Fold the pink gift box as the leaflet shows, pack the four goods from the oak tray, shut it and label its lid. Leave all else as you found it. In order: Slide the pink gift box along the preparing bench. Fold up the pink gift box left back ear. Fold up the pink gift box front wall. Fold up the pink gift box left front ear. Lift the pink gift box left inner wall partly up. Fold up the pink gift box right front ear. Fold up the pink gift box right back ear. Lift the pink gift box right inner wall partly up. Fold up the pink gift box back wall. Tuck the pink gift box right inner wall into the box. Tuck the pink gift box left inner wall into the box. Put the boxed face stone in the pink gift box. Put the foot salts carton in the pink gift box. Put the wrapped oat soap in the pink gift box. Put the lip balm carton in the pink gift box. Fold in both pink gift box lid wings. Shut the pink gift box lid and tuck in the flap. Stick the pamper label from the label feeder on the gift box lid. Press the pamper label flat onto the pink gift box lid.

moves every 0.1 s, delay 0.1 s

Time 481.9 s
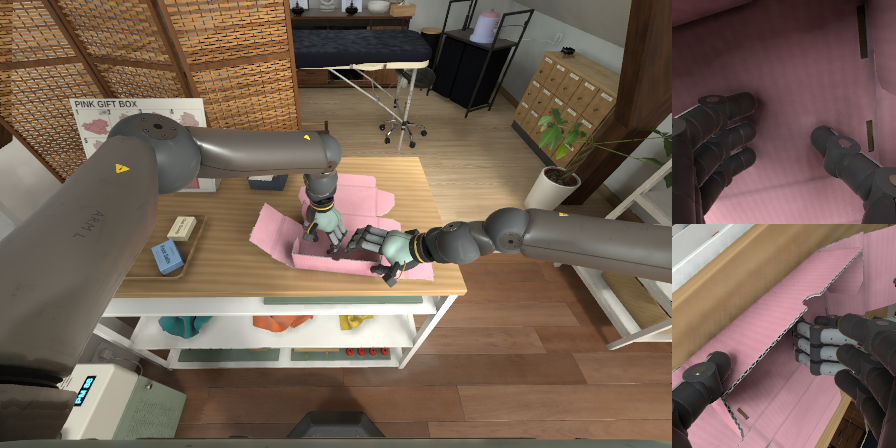C549 R517635341435568533439427531076t500452645i523546647m500546647r477546647e630563284 L493654367500600500411500546039t500529645i523472646m500472646r477472646e443550322 E500549

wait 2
Lt500504500
hold
R500501501
Lt500504501
R499501501 Lr500494502
Lm500495502
hold
R502497498t500502500i500498500m500498500r500498500e502495498
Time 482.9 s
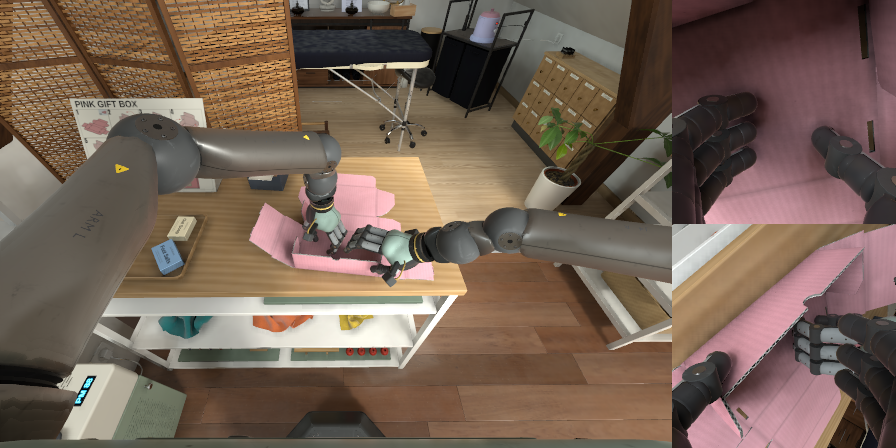C549 R517635341435568533439427531076t500452645i523546647m500546647r477546647e630564284 L493654367501600500411501546039t500529644i523472646m500473646r477473646e443550322 E500549

R508486491t500506500i500494500m500494500r500495500
R517476488t500509500i500491500m500491500r500491500
R529473497t500511500i500489500m500489500r500489500 Li500496502
R536478514500500501500t500512500i500488500m500489500r500488500
R531493533500500502500t500511500i500490500m500490500r500490500 Lr500494502
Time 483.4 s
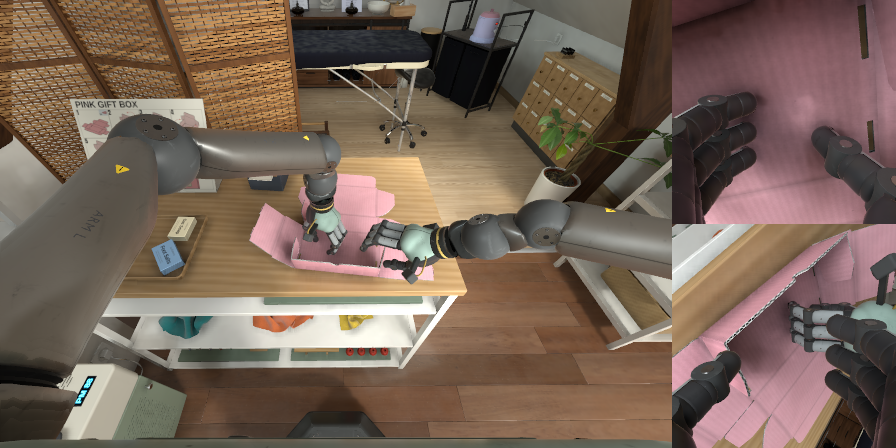C549 R527626339435568534439427530058t500461645i523536647m500536647r477536647e635559276 L493654367501600500411501546039t500529645i523472646m500472646r477473646e443550322 E500549

R524506547501501502500t500506499i500497499m500497499r500497499 Lt500504502
R519512554501501502500t500501500i500499500m500499500r500499500e490503518 Li500495502m500494502
R518513554501501502500t500502500i500498500m500498500r500498500e488503521 Lr500493502e503511500
R519513554502501502500t500506499m500497500r500497500e486505522
R520515551502501502500t500518495i500491498m500490498r500490498e485508521 Lt500505501
